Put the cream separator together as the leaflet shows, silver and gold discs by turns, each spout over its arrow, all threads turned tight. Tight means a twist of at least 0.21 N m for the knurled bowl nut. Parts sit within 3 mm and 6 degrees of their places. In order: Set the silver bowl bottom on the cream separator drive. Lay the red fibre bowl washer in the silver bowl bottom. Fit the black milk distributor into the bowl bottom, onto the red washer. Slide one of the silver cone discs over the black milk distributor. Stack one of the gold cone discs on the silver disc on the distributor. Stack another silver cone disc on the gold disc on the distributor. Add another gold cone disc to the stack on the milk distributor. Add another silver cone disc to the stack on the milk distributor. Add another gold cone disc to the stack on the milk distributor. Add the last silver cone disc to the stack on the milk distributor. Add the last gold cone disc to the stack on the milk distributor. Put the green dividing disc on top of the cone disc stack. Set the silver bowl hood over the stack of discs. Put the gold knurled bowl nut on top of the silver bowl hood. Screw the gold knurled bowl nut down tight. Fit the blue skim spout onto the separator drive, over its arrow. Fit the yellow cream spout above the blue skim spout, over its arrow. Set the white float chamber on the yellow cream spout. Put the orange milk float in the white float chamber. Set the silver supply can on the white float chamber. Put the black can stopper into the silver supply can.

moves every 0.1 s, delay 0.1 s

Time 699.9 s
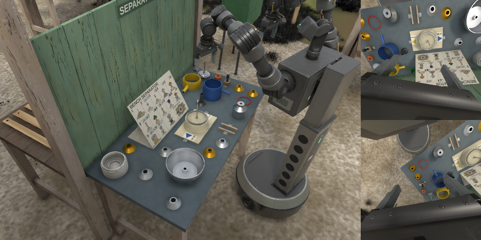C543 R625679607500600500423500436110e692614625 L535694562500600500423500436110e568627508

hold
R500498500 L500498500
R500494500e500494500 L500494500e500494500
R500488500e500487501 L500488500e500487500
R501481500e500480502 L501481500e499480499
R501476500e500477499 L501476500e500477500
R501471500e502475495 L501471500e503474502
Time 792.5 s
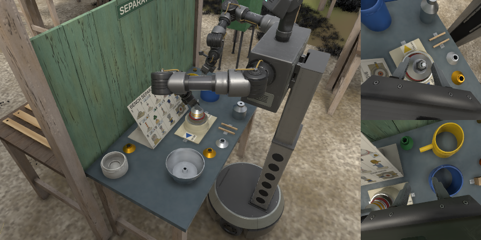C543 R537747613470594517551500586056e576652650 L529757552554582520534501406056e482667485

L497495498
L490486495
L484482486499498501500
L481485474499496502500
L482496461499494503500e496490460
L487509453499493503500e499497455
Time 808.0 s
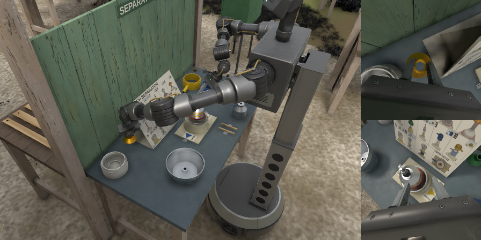C543 R533748567446582481465499594056e569674640 L431766505484590540593501535031e486674446

R475519553499504500500 L521447495500508499500
R471518552500504500500 L525450498500508499500
R470518549500504500500e524505517 L531456502500508499500
R469518549500504500500 L538461507500508499500
R467518548500504501500 L544468512500508499500
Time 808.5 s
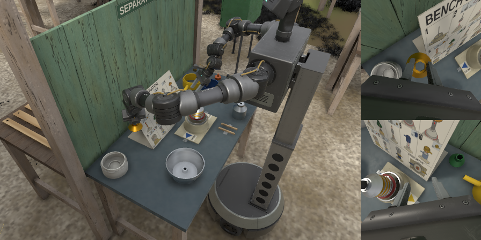C543 R521758593445582484471500596056e588681657 L443741504490591541597500523031e489658433

R465518547500504501500 L549474517500508499500
R463519546500505500500 L553481520500508499500
R461519544500505500500 L556488522500509499500
R458518539500504500500 L556493524500509499500
R453518534500504501500 L556497525500509500500e495495510
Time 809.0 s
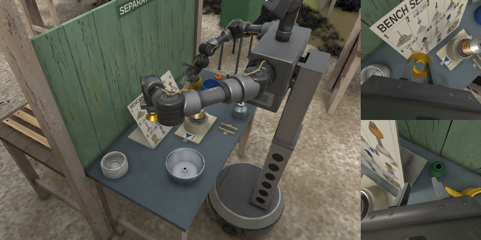C543 R503767615444582488478500598056e590684657 L468731512496591542600500510031e492654427

R454519528500504500500 L555499527500508500500
R460521521500503500500 L554500528500508499500
R471521514 L555501529500508499500
R484518507 L554500530500508499500
R494513502 L554499532500509500500e485497541
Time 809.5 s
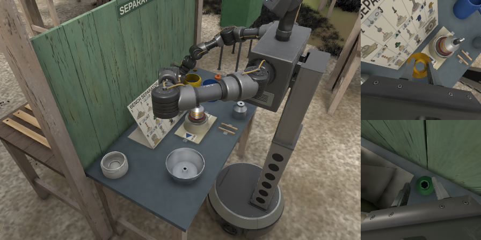C543 R484776627444582490482500598056e579689645 L494731526501591542600500496031e488652436

L551499533500509500500e486496550
R500501499 L549499537500508500500e487496558
L545500540500507499500e490497565
L540500540500506499500
L534503537500505500500
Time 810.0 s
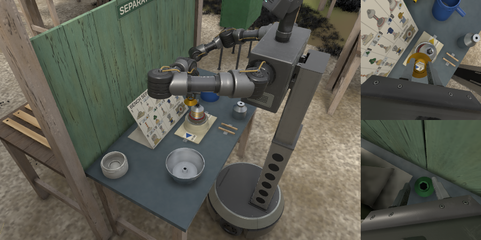C543 R484779627443582490483500598056e578692643 L518731543507591541599500483031e481651462

L526506528501503500500
L516507518
L507506508
hold
L500501500
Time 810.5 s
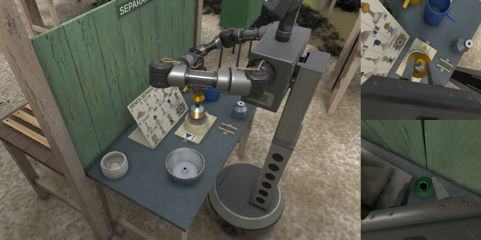C543 R484779627443582490483500598056e577692642 L528733554509590542598500479031e481653481

R500500500
hold
hold
hold
hold
R500509501 L501505499500504500500
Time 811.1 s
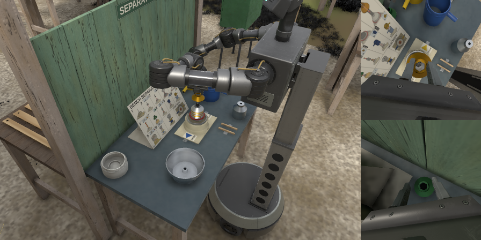C543 R484779627443582490483500598056e577692642 L528734554509590542598500479031e481653481

R500518502 L501511500500507499500
R501525501 L501519500499506499500
R500524501 L500524500
R500519500 L500528499500501500500e501520500
R500512500 L500526499e501521497
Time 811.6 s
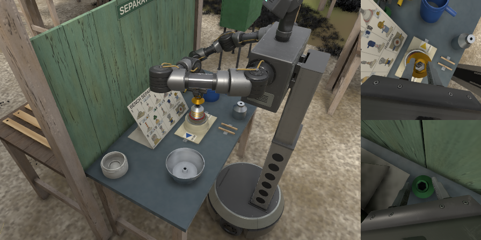C543 R484787628444582490483500598056e576697638 L528740554513591540596499473031e481660481

R500505500 L500520499
L501514500
L500511500
L500510500
L500506500
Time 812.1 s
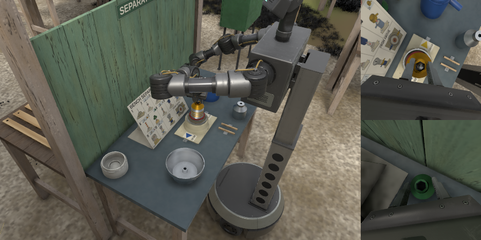C543 R484790628443582490483500598056e576699635 L528750554513591541596499472031e482668480

hold
hold
hold
hold
L500503500
L500506500
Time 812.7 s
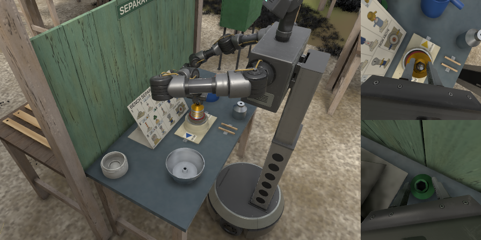C543 R484790628443582490483500598056e576699635 L528751554513591541596499472031e482669480

hold
hold
hold
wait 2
R500500500500501500460 L500500500500500500523
R500500500500501500460
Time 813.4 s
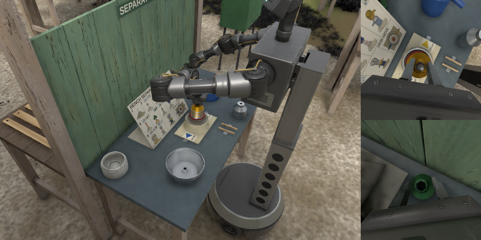C543 R484790628443582490483500598056e576699635 L528753554513591541596499472031e482670479

R501500500500500500460
R501500499500500500460
R500500500500500500461
hold
R501493500 L499494497500499500500
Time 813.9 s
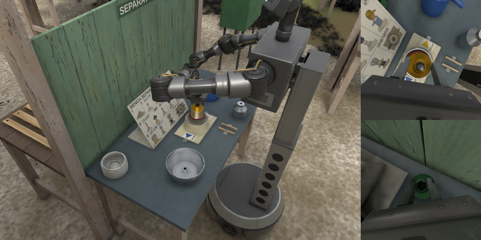C543 R484790628443582490483500599031e576699635 L528753554513591541596499472054e482670479

R502481499 L497485492500498500500
R505466497500499500500 L490477485499491500500
R510454494500497500500 L480476477498481501500
R516447490500495500500 L469482471498472501500
R519445488500494500500e515462532 L462493469498467501500e499483473
